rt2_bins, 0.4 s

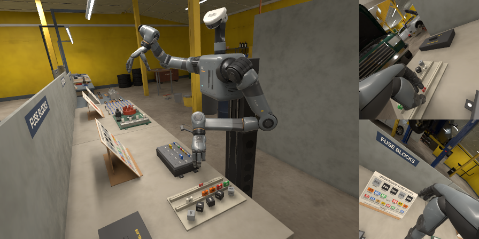R 504 -161 547, 0 0 -100, 100 0 0, 96, tips 17 -13 122, 29 106 123, 6 107 125, -18 107 121. L 318 283 113, 4 8 -100, -33 -94 -9, 13, tips 17 -32 124, 25 -61 124, 6 -61 125, -13 -40 66. Base. Camera 587 1027 626, -24 -91 -33, -96 28 -6

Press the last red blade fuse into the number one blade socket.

0 128 128 128 128 128 128 0 128 128 128 128 128 128 128 128 128 128 128 128 131 166 111 128 128 204 221 128 128 128 128 128 128 128 128 128 128 128 128 128 128 128
